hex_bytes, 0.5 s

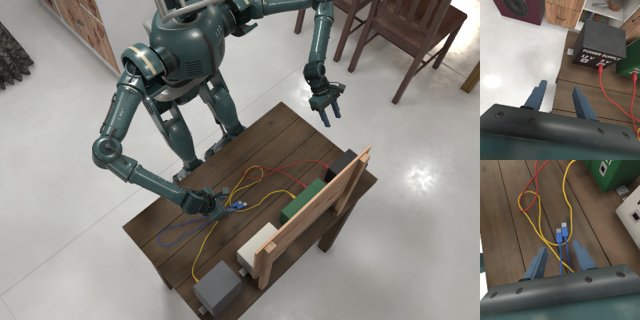R -43 1390 614, 49 81 32, 55 0 -84, 50. L 351 1323 934, 41 80 -43, -73 0 -69, 50. Base. Camera 2246, 0 87 50, 100 0 0

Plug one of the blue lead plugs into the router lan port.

7D97F289F7A27F8883E938008008008008008008AE800800800
